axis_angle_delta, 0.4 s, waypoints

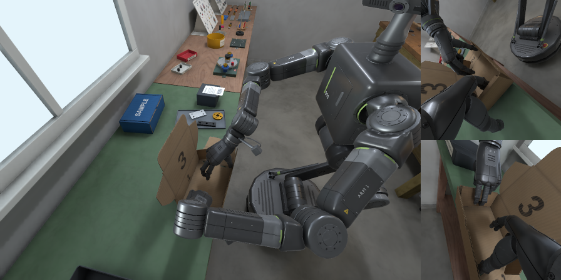R 476 218 855, -1 0 -100, 82 57 0, 90, tips 17 -6 125, 24 98 125, 6 99 125, -10 41 66, -21 40 59. L 530 393 846, 27 5 -96, 29 95 13, 74, tips 15 -2 125, 24 -91 125, 6 -92 125, -10 -41 66, -21 -39 60. Base. Camera 457 626 1489, 8 -66 -74, -99 -12 0

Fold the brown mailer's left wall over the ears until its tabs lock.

right position: 0.4 0.0 0.0; rotation: -0.19 0.42 -0.89 0.2; gripper: 9.4; thumb: 0.2 -0.5 -0.2; index: 0.0 0.0 0.0; middle: 0.0 0.1 0.0; ring: 0.0 0.0 -0.2; little: 0.0 0.0 -0.1
left position: 0.0 -0.1 -1.6; rotation: 0.62 0.53 0.58 1.3; gripper: 7.3; thumb: 0.0 0.1 0.0; index: 0.0 0.2 0.0; middle: 0.0 0.0 0.0; ring: 0.0 0.0 0.1; little: 0.0 0.0 0.0
base: 0.0 0.0 0.0
